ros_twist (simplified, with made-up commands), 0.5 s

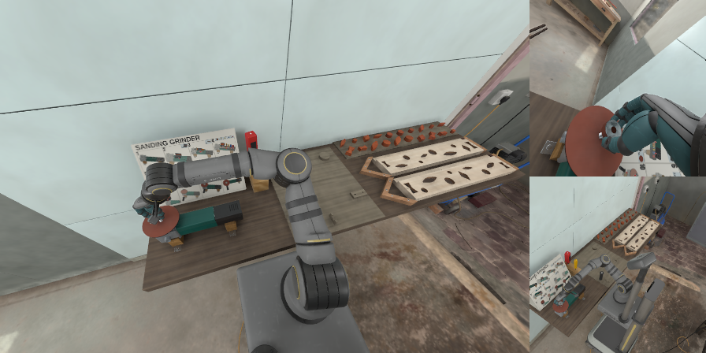R 368 402 166, 0 0 -100, 41 91 0, 25, tips 13 19 104, 18 57 106, 4 57 105. Base. Camera 15 139 674, 63 -17 -76, -27 -96 0

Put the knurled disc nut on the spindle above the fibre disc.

twist: {linear: {x: -0.002, y: -0.002, z: -0.001}, angular: {x: 0.00, y: 0.00, z: 0.00}}
gripper: {position: 0.010}
thumb: {thumb_x: 0.000, thumb_y: 0.000, thumb_z: 0.000}
index: {index_x: 0.000, index_y: 0.000, index_z: 0.000}
middle: {middle_x: 0.000, middle_y: 0.000, middle_z: 0.000}
cmd_vel: {linear: {x: 0.000, y: 0.000}, angular: {z: 0.000}}
